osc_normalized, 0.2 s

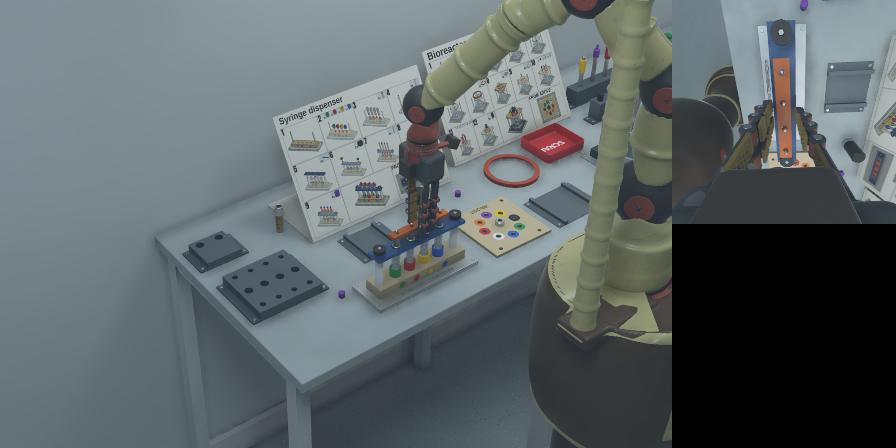R 412 229 156, -1 -1 -100, 100 3 -1, 32. Base. Camera -959 1381 1460, 66 -45 -59, -57 -82 -1

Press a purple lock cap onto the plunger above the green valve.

[-0.002, -0.045, 0.137, 0.008, -0.006, 0.001, 0.58, 0.000, 0.000, 0.000]
